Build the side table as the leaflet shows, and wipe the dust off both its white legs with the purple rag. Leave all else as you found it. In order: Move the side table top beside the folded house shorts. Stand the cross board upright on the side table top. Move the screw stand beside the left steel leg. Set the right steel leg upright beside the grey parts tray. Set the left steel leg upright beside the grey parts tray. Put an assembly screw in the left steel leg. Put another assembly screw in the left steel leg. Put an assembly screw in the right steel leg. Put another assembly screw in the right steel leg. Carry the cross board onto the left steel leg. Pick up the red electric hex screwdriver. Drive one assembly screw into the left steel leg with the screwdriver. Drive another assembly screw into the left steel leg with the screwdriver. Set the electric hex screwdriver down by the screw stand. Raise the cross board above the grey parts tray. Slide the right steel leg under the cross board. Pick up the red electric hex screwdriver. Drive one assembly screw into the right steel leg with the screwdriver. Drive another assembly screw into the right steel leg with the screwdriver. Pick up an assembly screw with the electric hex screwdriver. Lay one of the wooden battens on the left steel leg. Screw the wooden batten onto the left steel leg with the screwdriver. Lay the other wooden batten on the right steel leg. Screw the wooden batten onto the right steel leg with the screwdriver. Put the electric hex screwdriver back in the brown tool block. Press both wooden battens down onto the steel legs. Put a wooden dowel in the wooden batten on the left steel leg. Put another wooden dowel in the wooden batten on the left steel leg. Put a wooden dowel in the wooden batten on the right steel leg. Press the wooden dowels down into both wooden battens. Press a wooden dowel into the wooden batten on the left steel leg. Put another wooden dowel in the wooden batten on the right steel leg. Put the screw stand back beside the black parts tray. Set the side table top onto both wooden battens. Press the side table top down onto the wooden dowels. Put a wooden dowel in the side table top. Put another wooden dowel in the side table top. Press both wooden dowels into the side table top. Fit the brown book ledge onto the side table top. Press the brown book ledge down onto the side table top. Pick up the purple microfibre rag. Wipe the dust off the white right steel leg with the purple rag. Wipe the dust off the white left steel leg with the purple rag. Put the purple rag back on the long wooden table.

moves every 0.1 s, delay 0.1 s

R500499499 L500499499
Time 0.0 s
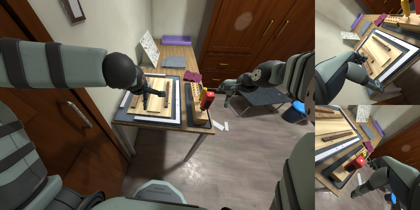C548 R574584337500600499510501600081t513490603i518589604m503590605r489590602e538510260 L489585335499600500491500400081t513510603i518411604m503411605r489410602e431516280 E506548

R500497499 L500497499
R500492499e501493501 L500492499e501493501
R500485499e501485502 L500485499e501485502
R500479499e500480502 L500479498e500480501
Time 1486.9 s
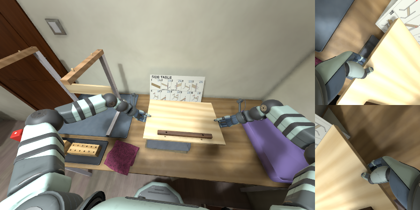C548 R590641342405529513531594513009t514538603i517561606m503559605r490558602e614577267 L487641350595530497529406480009t515460602i516438605m504440605r490441602e401579297 E506548

R498483495e493492511 L497483499t500466474e511488508
R498481495e492488512 L496481498e511484508
R498482496e492486513 L496482498e511483508
R497488496e491490513 L496488498e512489508
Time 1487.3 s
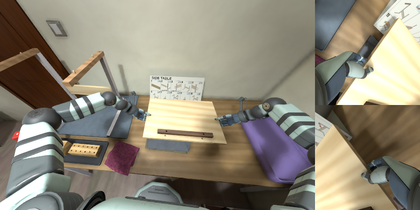C548 R590638342405529513531594513009t514538603i517561606m503559605r490558602e614576267 L487638350595530496529406480009t514460602i516438605m504440606r490441602e401578297 E506548

R498489496e492492513 L497489499e512491508
R498491496e492494513 L497491499e512492508
R498493496e492496513 L497493498e512493508
R498496495e492497513 L497495497e512495508
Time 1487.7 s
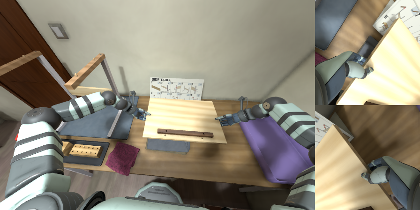C548 R590637342405529513531594513009t514538603i517561606m503559605r490558602e614575266 L487637350595530497529406480009t514460602i516438605m504440606r490441602e401576297 E506548

R498493495e492495513 L497493498e512494508
R498492495e491494513 L497492498e512493509
R498488496e491491513 L496487498e512489508
R497489495e491492513 L496488498e512490508
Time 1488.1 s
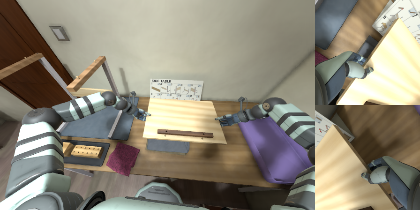C548 R590638342405529513531594513009t514538603i517561606m503559605r490558602e614575266 L487638350595530496529406480009t514460602i516438605m504440606r490441602e400576297 E506548

R497486495e491490513 L496487498e512488509
R498484495e491486513 L497485498e512485509
R498485496e491487513 L497485498t499466474r500507498e512486509
R498489495e491491513 L497489498e512490509
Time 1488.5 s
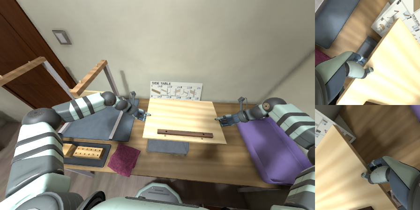C548 R590638342405529513531594513009t514538603i517561606m503559605r490558602e614576266 L487638350595530497529406480009t514460602i516438605m504440606r490441602e400577297 E506548

R497489495e491491513 L497489498e512490509
R497488496e491490513 L497488498e512488509
R497491495e491493514 L496491498e512491509
R497490495e491491514 L496490498e513490509
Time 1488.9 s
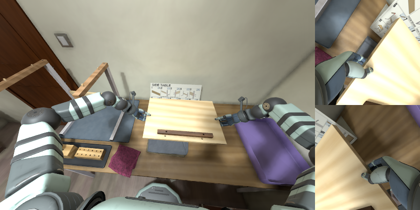C548 R590637342405529513531594513009t514538603i517560606m503559605r490558602e614575266 L487638350595530497529406480009t513460602i516438605m504440606r489441602e400577297 E506548

R498492495e490490514 L497491498e513489509
Le513494509
hold
hold
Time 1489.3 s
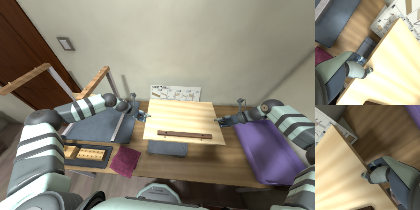C548 R590641342405529513531594513009t514538603i517560606m503559605r490558602e614577267 L487642350595530497529406480009t513460602i516438605m504440606r489441602e401579297 E506548

hold
hold
R498494495 L497494498
R498489495 L498488498
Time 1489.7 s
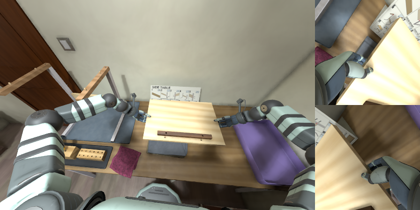C548 R590641342405529513531594513009t514538603i517560606m503559605r490558602e614577266 L487641350595530497529406480009t513460602i516438605m504440606r489441602e401579297 E506548

R500477495e493496511 L499477497
R501466494e491489512 L500466496e512485509
R501458494e491478512 L501457496
R501454495e491470512 L500453497
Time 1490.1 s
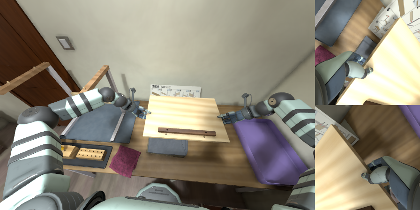C548 R591627342405529514531594514009t514538603i517560606m503559605r490559602e614570265 L488627350595530497529406480009t513460602i516438605m504440606r489441602e400572296 E506548

R499454495500500499500e489469511 L498455496
R497453496e487468511 L497452498
R496454496e484468512 L495454497
R496454496e482468512 L495453497
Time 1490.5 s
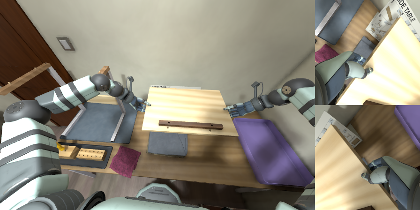C548 R592608342405529513531594514009t514538603i517560606m503559605r490559602e612557264 L488608349595530497529406480009t513460602i516438605m504440606r489440602e400563295 E506548

R496453496e480469512 L495453498
R495454496e477471514 L494453497
R491455496e476473514 L491454497
R487456496e475475515 L486455498
